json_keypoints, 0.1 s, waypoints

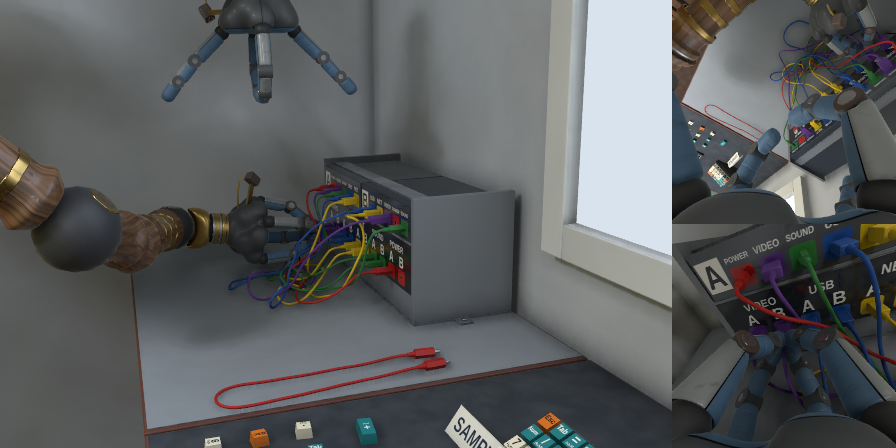R 807 264 868, 99 5 -13, -9 -47 -88, 0, tips 0 -8 179, 12 0 178, 0 10 180, -12 0 178. L 676 77 1140, 0 0 -100, 10 100 0, 21, tips 0 21 163, 146 0 157, 0 -20 163, -146 0 157. Base. Camera 447 -1063 1209, 28 93 -23, 95 -30 -3
{"right": {"points": [688.2, 258.1, 884.2, 807.9, 268.8, 876.9, 806.0, 259.3, 859.4], "thumb": [0.0, -8.5, 178.9], "index": [11.7, 0.4, 177.8], "middle": [0.4, 10.4, 179.7], "ring": [-12.4, -0.2, 178.1]}, "left": {"points": [676.0, 77.6, 1259.7, 678.3, 97.8, 1139.6, 674.2, 56.8, 1139.7], "thumb": [0.0, 20.6, 162.6], "index": [145.8, 0.2, 157.4], "middle": [-0.2, -20.2, 162.5], "ring": [-146.0, 0.0, 157.5]}, "base": [0.0, 0.0, 0.000]}

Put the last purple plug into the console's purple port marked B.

{"right": {"points": [699.5, 255.1, 883.9, 819.3, 265.2, 877.1, 817.4, 256.0, 859.5], "thumb": [0.0, 11.8, 165.4], "index": [-15.1, -0.1, 158.9], "middle": [-0.5, -20.6, 157.7], "ring": [15.3, 0.4, 159.5]}, "left": {"points": [677.6, 77.4, 1258.9, 679.7, 97.4, 1138.8, 675.7, 56.8, 1138.9], "thumb": [0.0, 20.4, 162.7], "index": [146.0, -0.3, 157.4], "middle": [-0.2, -20.6, 163.0], "ring": [-145.8, 0.0, 157.2]}, "base": [-0.1, 0.1, 0.000]}
